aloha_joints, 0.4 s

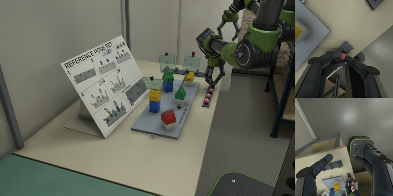R joints 41 -4 119 30 -90 142, 397 -413 181, -4 10 -99, -99 -10 3, 54, tips 0 -36 145, 12 35 146, -12 35 146. L joints -40 0 90 40 -86 94, 332 -85 35, 1 0 -100, -57 -82 0, 2, tips 0 10 143, 12 -15 146, -12 -3 143. Torso joints 769. Base. Camera -48 1041 550, 51 -72 -47, -82 -57 0
[-0.706, 0.003, 1.568, 0.692, -1.506, 1.640, 0.02, 0.000, 0.010, 0.143, 0.012, -0.015, 0.146, -0.012, -0.003, 0.143, 0.712, -0.073, 2.085, 0.524, -1.571, 2.485, 0.43, 0.000, -0.036, 0.145, 0.012, 0.035, 0.146, -0.012, 0.035, 0.146, 0.769, 0.000, 0.000, 0.000]

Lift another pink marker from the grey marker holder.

[-0.712, 0.001, 1.615, 0.679, -1.532, 1.691, 0.00, 0.000, -0.005, 0.136, 0.012, 0.007, 0.136, -0.012, -0.002, 0.144, 0.712, -0.073, 2.085, 0.524, -1.571, 2.485, 0.43, 0.000, -0.036, 0.145, 0.012, 0.035, 0.146, -0.012, 0.035, 0.146, 0.769, 0.000, 0.000, 0.000]
